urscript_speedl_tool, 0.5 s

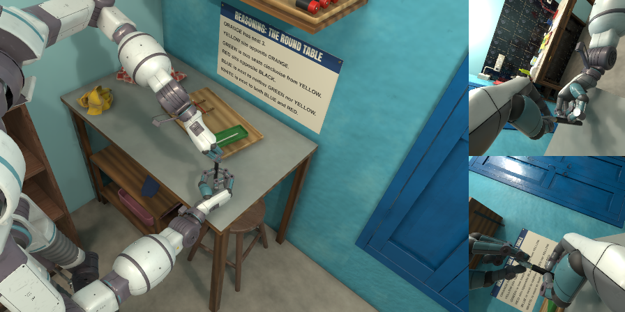R 20 1006 897, -6 -25 97, 100 -2 6, 0, tips 25 43 134, 27 68 136, 8 56 79. L 15 932 892, 49 86 18, -50 10 86, 1, tips 22 -43 153, 24 -73 155, 9 -56 78. Base. Camera 1110, 6 72 69, 100 -8 0

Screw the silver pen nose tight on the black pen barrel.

speedl(in_tool([0.000, 0.000, 0.000, 0.00, 0.00, 0.00]), a=5) # right
rq_move(255) # right
set_thumb([0.000, 0.000, 0.000]) # right
set_index([0.000, 0.000, 0.000]) # right
set_middle([0.000, 0.000, 0.000]) # right
speedl(in_tool([0.000, 0.000, 0.000, 0.00, 0.00, 0.00]), a=5) # left
rq_move(215) # left
set_thumb([-0.001, 0.025, 0.001]) # left
set_index([-0.003, -0.026, -0.002]) # left
set_middle([0.000, 0.003, 0.022]) # left
set_base([0.000, 0.000, 0.000])
